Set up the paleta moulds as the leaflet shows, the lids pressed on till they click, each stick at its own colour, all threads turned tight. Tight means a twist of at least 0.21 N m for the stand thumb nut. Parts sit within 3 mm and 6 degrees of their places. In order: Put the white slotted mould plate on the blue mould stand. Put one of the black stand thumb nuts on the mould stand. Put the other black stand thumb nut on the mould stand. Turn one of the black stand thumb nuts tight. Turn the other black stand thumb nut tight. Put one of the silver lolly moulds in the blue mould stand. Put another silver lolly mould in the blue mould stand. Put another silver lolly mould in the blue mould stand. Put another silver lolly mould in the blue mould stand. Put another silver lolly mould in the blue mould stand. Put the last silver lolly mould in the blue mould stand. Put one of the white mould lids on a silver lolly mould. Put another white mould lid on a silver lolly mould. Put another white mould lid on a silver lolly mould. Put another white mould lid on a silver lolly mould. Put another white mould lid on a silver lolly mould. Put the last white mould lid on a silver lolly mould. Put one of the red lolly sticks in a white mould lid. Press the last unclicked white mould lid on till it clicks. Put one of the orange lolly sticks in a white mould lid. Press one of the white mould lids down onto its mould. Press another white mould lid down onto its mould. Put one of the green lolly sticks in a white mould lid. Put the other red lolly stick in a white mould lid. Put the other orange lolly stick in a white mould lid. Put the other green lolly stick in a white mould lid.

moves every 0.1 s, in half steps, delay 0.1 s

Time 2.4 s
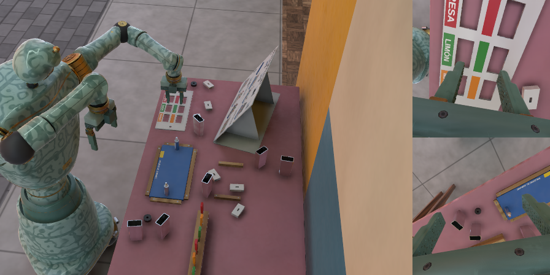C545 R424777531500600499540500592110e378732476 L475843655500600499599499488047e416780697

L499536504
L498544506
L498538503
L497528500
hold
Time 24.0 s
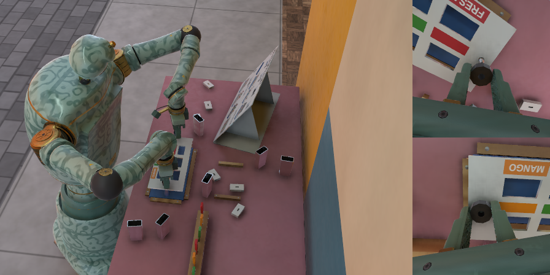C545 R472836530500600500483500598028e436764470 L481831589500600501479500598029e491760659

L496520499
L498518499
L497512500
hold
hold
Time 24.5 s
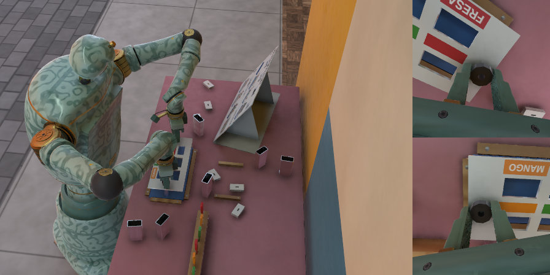C545 R472836530500600500483500598028e436764470 L480836589500600501479499598029e492763658

hold
R497500500500526500500 L498498499499528502500
R497500500500556500500 L498498499499556502500
R499500502500578500500 L498498499499576502500
R499500502500592500500 L498498499499590502500
R499500502500600500500 L500498500497598500500
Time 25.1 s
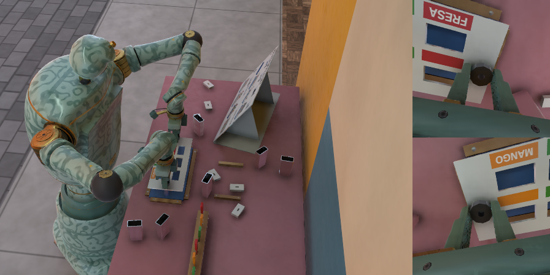C545 R472836530500600500520500598028e436765469 L480836589500600501516499599029e493766659

R499500502500600500500 L500498500497600500500
R499500502500600500500 L498498499499598502500
R500500500500600500500 L498498499499598502500e502532501
R500500500500600500500 L498498499499598502500
R499500502502602501500 L498498499499600502500
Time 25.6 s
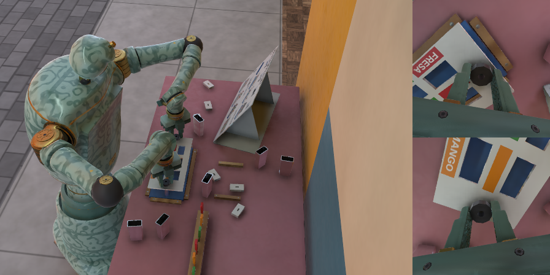C545 R472836530500600500592500540028e436770468 L480836589500600501590499544029e493774660

R499500502502600501500 L498498499499600502500
R497500500499600502500e500530497 L498498499499598502500
R497500500499600502500 L498498499499598502500
R499500502500600500500 L498498499499598502500
R500500500500602500500 L498498499499600502500
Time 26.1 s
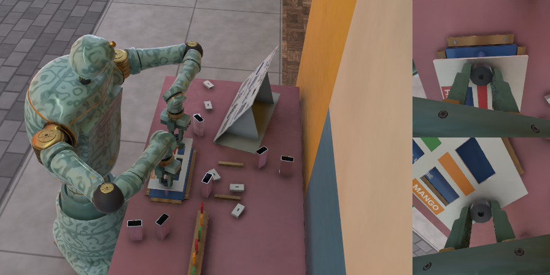C545 R472836530500600500585500447028e436777467 L480836589501600500588499452029e493781660

R500500500502602501500 L498498499500600503500e498532499
R499500502502600501500 L498498499502598501500
R499502502500600500500 L498498499500600500500
R499502502500600500500 L498498499499598502500
R499500502502602501500 L498498499500598503500
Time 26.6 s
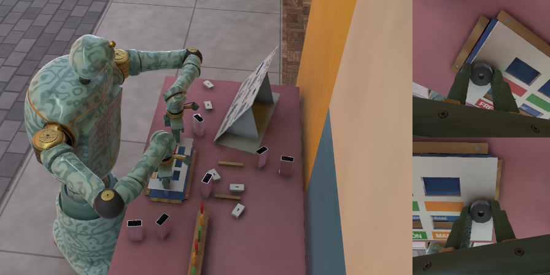C545 R472837530500600500503500400028e436784467 L480837589501600500512500401029e493789660

R500500500502600501500 L498498499500600500500e496532492
R500500500500600500500 L498498499500598500500
R500500500500600500500 L500498497500598500500
R500500500500600500500e500536510 L500498497500600500500
R497500500499600502500 L498498496497598500500
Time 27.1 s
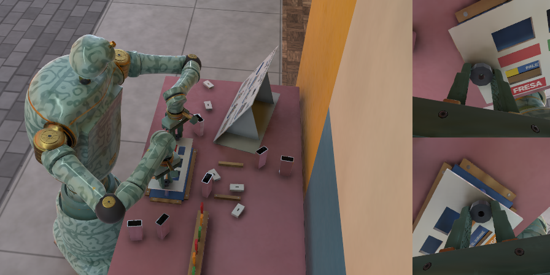C545 R472837530500600500419500441028e435791468 L480837590500600501426500433029e492796659

R497500500502600501500e499516504 L498498496497598500500e492536491
R497502500502600501500e498500499 L498496496500600500500e496524492
R497502500502596501500e500498500 L498498496499596502500e498508496
R497502500500584500500 L498498496499582502500
R497500500499566502500 L498498496499564502500
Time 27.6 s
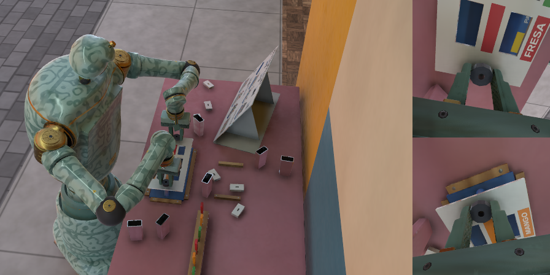C545 R472837530500600500405500533027e435795469 L480837590500600501402500521029e490803658

R497500500502536501500 L498496496499536502500
R497500500502512501500
hold
hold
R497500500500498500511 L497498498500500500510
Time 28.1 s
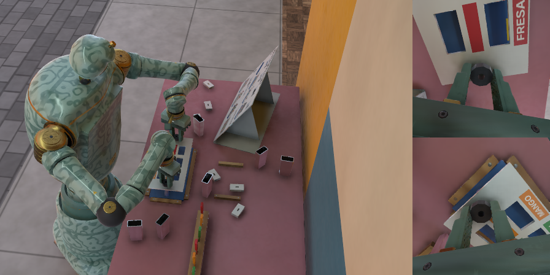C545 R472837530500600500421500561027e435797470 L480837590500600500413500550029e490805657

L497498498500500500509
hold
R500500500
R500500500500486500500 L498500499499484502500
R500500500500462500500 L498500499500460500500
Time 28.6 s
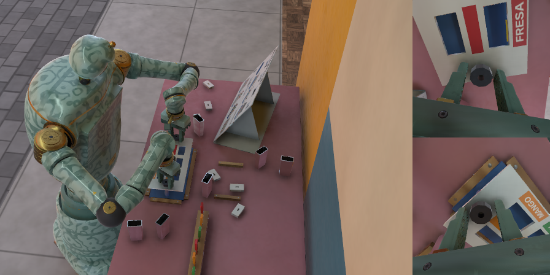C545 R472837530500600500420500560038e435797470 L480837589500600501413500550038e490804657

R499498502500434500500 L499498502500434500500
R499498502500414500500 L499498502500414500500
R498498499500404500500 L499498502500404500500
R498498499500402500500 L499498502500402500500
R500498500501400498500 L500498500501400498500
